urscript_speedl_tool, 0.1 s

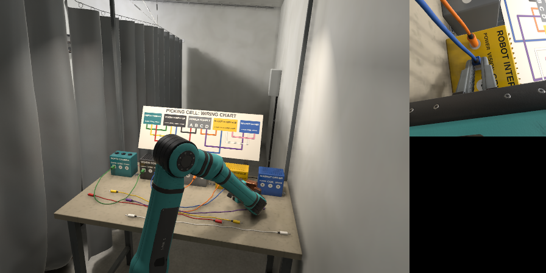R 151 661 1257, -47 0 88, -1 -100 0, 13. Base. Camera 721, 1 31 95, 100 -3 0

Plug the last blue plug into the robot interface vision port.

speedl(in_tool([0.001, 0.002, -0.004, 0.01, -0.02, 0.02]), a=5)
rq_move(191)
set_base([0.000, 0.000, 0.00])
